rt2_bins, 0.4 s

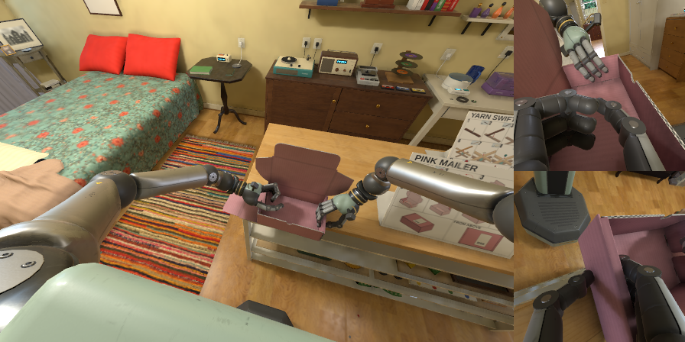R 506 -137 854, -37 53 -76, 24 85 48, 7, tips 0 -15 144, 23 10 146, 0 10 145, -23 14 145. L 515 35 892, -7 -97 -23, -95 13 -27, 0, tips 0 0 146, 23 -11 108, 0 -12 108, -23 -11 108. Base. Head 15 49. Camera 124 20 1533, 63 17 -76, 26 -97 0

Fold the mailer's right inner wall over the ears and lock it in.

0 128 129 122 129 128 127 255 128 130 127 128 128 128 128 127 128 128 128 128 128 128 128 128 128 128 255 128 128 128 128 128 128 128 128 128 128 128 128 128 128 128 128 128
